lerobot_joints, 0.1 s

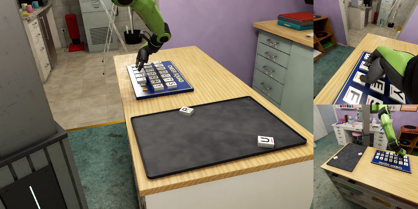R joints -50 67 45 50 104, 169 -634 924, 16 42 -89, 90 -43 -4, 20, tips 15 23 124, 16 72 124, 6 44 74, -10 40 65. Torso joints 851. Base. Camera -779 40 1344, 68 -55 -48, -66 -75 -7
{"j1.pos": -49.8, "j2.pos": 67.1, "j3.pos": 44.8, "j4.pos": 50.1, "j5.pos": 104.1, "grip.pos": 21, "thumb_x.pos": 14.6, "thumb_y.pos": 22.6, "thumb_z.pos": 123.9, "index_x.pos": 16.4, "index_y.pos": 71.9, "index_z.pos": 124.5, "middle_x.pos": 6.5, "middle_y.pos": 43.5, "middle_z.pos": 73.7, "ring_x.pos": -9.9, "ring_y.pos": 40.1, "ring_z.pos": 65.5, "t1.pos": 850.6, "forward.pos": 0.0, "left.pos": 0.0, "turn_left.pos": 0.0}

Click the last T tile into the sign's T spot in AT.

{"j1.pos": -49.4, "j2.pos": 66.7, "j3.pos": 44.4, "j4.pos": 50.5, "j5.pos": 103.8, "grip.pos": 22, "thumb_x.pos": 14.8, "thumb_y.pos": 23.0, "thumb_z.pos": 123.9, "index_x.pos": 14.2, "index_y.pos": 71.8, "index_z.pos": 125.7, "middle_x.pos": 6.5, "middle_y.pos": 43.5, "middle_z.pos": 73.8, "ring_x.pos": -9.9, "ring_y.pos": 40.1, "ring_z.pos": 64.9, "t1.pos": 849.3, "forward.pos": -0.1, "left.pos": 0.0, "turn_left.pos": 0.0}
